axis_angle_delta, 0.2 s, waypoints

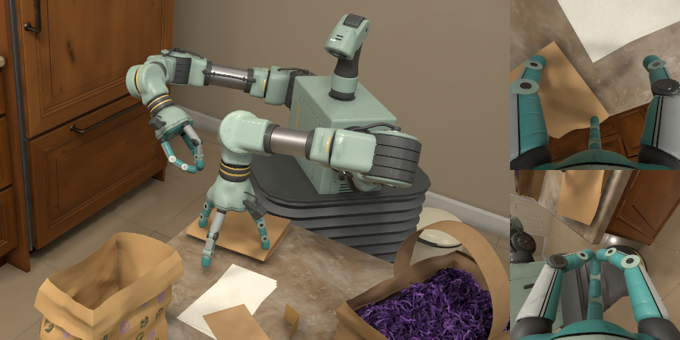R 405 88 969, -43 65 -63, 34 -52 -78, 6, tips 0 -11 146, 9 5 146, -9 6 146. L 401 360 946, 5 6 -100, 63 77 8, 142, tips 0 82 146, 71 -41 146, -71 -41 146. Camera 708 1365 1711, -29 -82 -49, -96 27 11

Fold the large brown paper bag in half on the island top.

right position: 0.1 0.0 0.0; rotation: 0.93 0.31 -0.20 0.1; thumb: 0.0 0.0 0.0; index: 0.0 0.1 0.0; middle: 0.0 0.0 0.0
left position: 0.1 0.1 -1.8; rotation: -0.02 0.02 1.00 0.5; thumb: 0.0 0.0 0.0; index: 0.0 0.0 0.0; middle: 0.0 0.1 0.0
